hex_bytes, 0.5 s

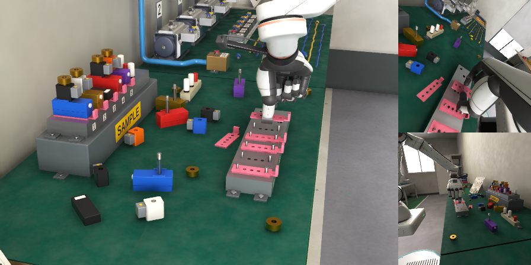R 169 459 1092, 0 100 3, 27 -3 96, 11, tips 25 43 155, 25 87 157, 9 64 89, -14 61 79, -31 59 72. Base. Camera 517, 1 41 91, 100 -2 0

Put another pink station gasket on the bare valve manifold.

8047D681E800800800FFF800800800800800800800800800800800800800800800800800800
